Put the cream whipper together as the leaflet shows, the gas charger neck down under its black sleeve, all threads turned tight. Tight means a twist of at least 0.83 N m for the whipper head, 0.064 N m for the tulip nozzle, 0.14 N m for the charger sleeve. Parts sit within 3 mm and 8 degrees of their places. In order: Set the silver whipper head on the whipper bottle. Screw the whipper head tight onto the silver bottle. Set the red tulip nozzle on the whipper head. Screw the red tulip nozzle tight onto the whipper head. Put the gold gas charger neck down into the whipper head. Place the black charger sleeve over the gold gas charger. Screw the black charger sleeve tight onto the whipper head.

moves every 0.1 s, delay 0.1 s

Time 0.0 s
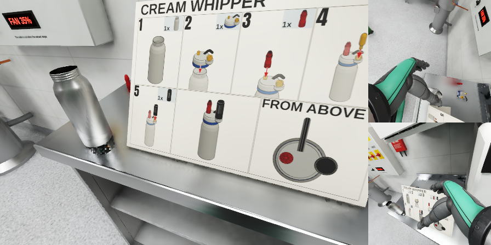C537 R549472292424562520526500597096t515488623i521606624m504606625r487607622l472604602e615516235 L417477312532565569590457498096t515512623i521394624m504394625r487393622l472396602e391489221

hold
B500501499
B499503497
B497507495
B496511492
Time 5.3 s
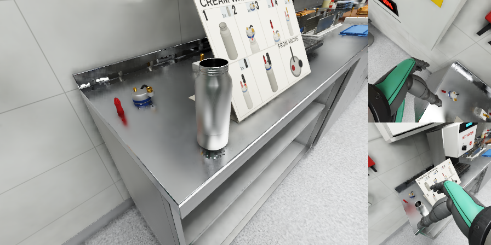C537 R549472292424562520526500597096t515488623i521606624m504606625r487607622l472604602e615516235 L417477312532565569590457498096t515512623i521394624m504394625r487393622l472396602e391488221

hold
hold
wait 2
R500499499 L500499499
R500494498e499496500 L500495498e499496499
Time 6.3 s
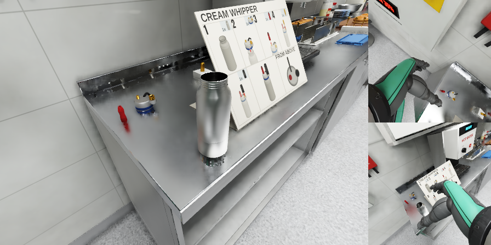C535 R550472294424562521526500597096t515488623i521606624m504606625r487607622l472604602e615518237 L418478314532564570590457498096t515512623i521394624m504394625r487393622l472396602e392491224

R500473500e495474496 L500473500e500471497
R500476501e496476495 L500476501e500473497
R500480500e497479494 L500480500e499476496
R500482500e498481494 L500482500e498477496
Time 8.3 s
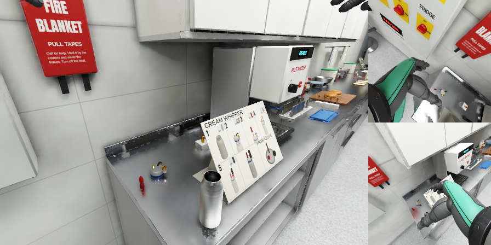C523 R557481316425562521527500596096t515488623i521606624m504606625r487607622l472604602e615526248 L426487337533564569590457497096t515512623i521394624m504394625r487393622l472396602e397491241

R501493501499500500500e501491497 L500493501e498487500
R501498501
L501500501
hold
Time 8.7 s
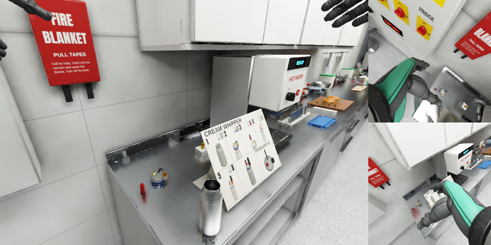C523 R558484318425562521527501596096t515488623i521606624m504606625r487607622l472604602e616527249 L426490339533565569590457497096t515512623i521394624m504394625r487393622l472396602e397490242

hold
hold
hold
Lr500502501
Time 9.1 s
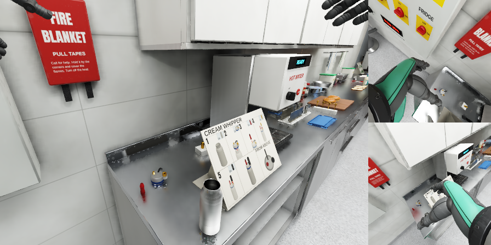C523 R558484318425562521527501596096t515488623i521606624m504606625r487607622l472604602e616526248 L426489339533565569590457497096t515512623i521394624m504394625r487393622l472396602e397490242

Li501500500m501500500r500525500l501510505
Li502500500m502500500r501555484l504540505
Lr502560458l507562484
Li502500500r502539446l506553457
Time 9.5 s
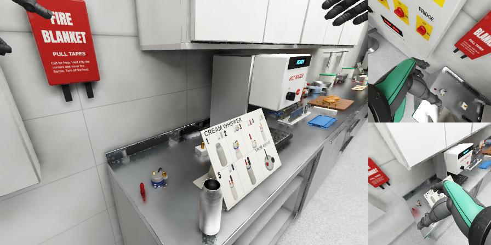C523 R558484318425562521527501596096t515488623i521606624m504606625r487607622l472604602e616526248 L426489339533565569590457497096t515512623i523395624m506394625r488447606l476436607e397490242

Lr502514464l503526456
Lr501502487l500503472
Lr500500498l500500492
R500502500r500498500l500499501 L500503501501502500500t500497501i500506501m500503500r500500496l501499496
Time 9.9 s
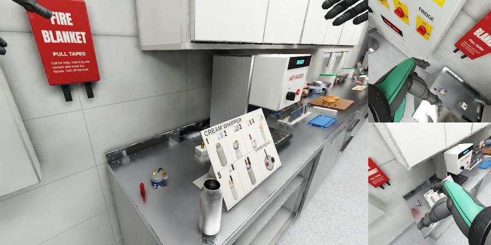C523 R558484318425562521527500596096t515488623i521606624m504606625r487607622l472604602e616526248 L426489339533565569590457497096t515512623i524395624m506394625r490460570l478461562e397490242

R498511502501500502500t500505502i500497501m500499500 L500516506503511501500t500491501i500512501m500509500
R496521504501501503500t500502501i500498501m500498500 L501531511505521502500t500489501i500512501m500512500r500500497l500499498
R494531507502501505500t500506502i500497501 L501542514506528502500t500494500i500505500m500511500
R493537508502501506500t500499500i500501500 L502546516507530502500t500496500i500503500m500505500
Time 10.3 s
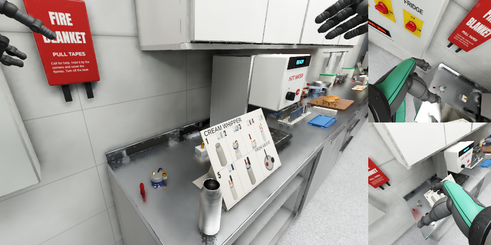C523 R557491320423560522528500596096t515491624i521604625m504605625r488605622l472603603e617530247 L427499342546562563588460475082t515503624i524407626m506404625r490460566l479461560e389499243

R493540508502501506500i500501500 L505546519508530503500t500496501e475559511
R494540508502501506500t500497499 L508546520508529503500t500497500i500501500m500501500e487538497
R495541507502501506500 L510549520506528503500t500494500i500501500m500503500e493523492
R495541507502501506500 L511551522506526503500t500488501i500505501m500506500r500500497l501500498
